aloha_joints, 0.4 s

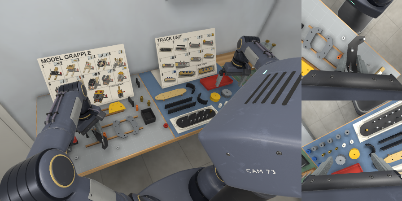R joints 0 12 -28 76 -12 84 -7, 410 -454 161, 0 0 -100, 34 94 0, 110. L joints 15 12 21 96 -15 84 47, 387 236 121, -16 -13 -98, -59 81 -1, 27. Torso joints 411. Base. Camera -43 204 749, 61 -29 -73, -39 -92 4
[0.262, 0.205, 0.370, 1.682, -0.270, 1.463, 0.820, 0.24, -0.003, 0.213, -0.494, 1.334, -0.207, 1.458, -0.118, 1.00, 0.411, 0.000, 0.000, 0.000]

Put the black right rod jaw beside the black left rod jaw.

[0.428, 0.245, 0.381, 1.443, -0.407, 1.665, 0.176, 0.00, -0.003, 0.212, -0.494, 1.336, -0.207, 1.455, -0.117, 1.00, 0.411, 0.000, 0.000, 0.000]
